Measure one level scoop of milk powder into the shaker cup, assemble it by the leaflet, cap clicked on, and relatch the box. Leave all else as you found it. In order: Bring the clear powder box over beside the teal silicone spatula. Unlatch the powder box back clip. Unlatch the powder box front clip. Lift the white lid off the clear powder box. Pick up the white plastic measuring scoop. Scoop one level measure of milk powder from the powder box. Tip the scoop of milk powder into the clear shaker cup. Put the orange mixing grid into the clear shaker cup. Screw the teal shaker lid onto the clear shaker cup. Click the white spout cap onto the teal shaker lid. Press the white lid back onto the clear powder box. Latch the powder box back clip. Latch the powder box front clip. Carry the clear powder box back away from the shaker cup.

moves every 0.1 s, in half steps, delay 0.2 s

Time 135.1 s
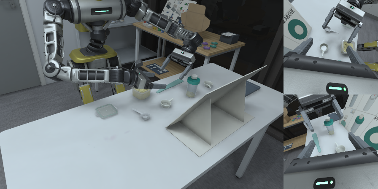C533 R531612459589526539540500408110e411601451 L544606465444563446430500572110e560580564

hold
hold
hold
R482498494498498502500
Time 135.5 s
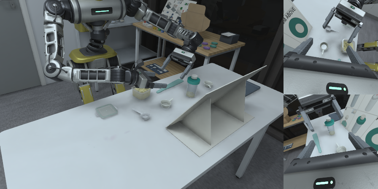C533 R531612460589526539540500408110e412601451 L545607466445563445430500571110e559580566

R461496486497498506500
R432494473495496512500
R409496465493492515500
R391504459492492517500
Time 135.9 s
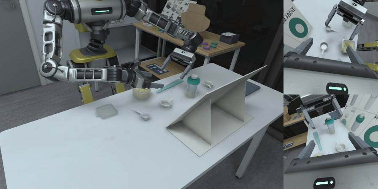C533 R526612458587529539541500409110e408600449 L545606466445563445430500571110e559580566

R383512459492492519500
R381522459490490519500
R384530457490490519500
R383540459490490519500
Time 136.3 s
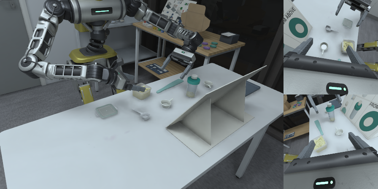C533 R502613449580543541546500411110e391594444 L545606466445563445430500571110e559580566

R387546459490490519500
R395552462490490517500
R405554465491492515500
R428544473493494513500
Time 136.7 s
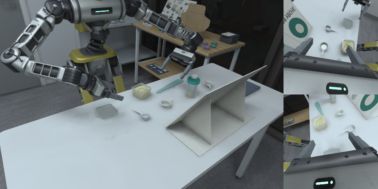C533 R478622440571557543552500414110e374587444 L545606466445563445430500571110e559580566

R454528481495496510500
R479514492
hold
R500500500
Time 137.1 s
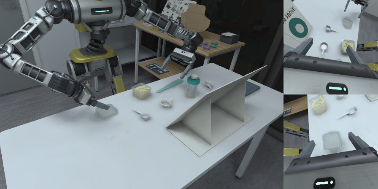C533 R464630435564564542555500416110e367583446 L545607466445563445430500571110e559580566

hold
R500502500
R504510502
R507522507
R513538511500498500500
R519550514
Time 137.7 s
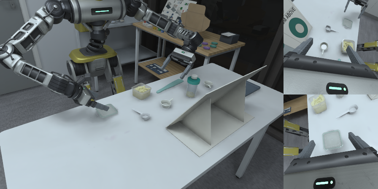C533 R465632436564564542555500416110e367584446 L545606466445563445430500571110e559580566

R519552514
R515544511
R511528507
R506514503
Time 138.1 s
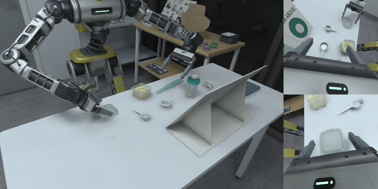C533 R468642438564564543556500417110e371589447 L545607466445563445430500571110e559580566

R502506500
hold
hold
R500500500500500500471
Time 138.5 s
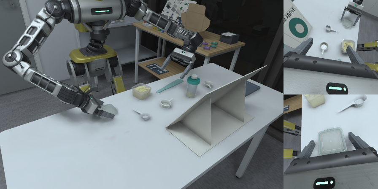C533 R469645439564564543556500417110e373591448 L545606466445563445430500571110e559580566

hold
hold
hold
hold
